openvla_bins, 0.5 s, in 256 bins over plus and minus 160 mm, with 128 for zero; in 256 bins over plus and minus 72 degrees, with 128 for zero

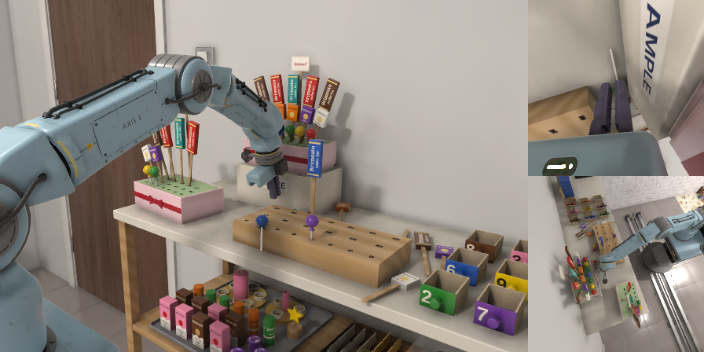R 30 41 1163, 18 89 42, 57 -44 69, 6. Base. Camera 391, 1 -97 -25

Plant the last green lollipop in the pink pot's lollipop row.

130 132 130 129 129 130 29 128 128 128
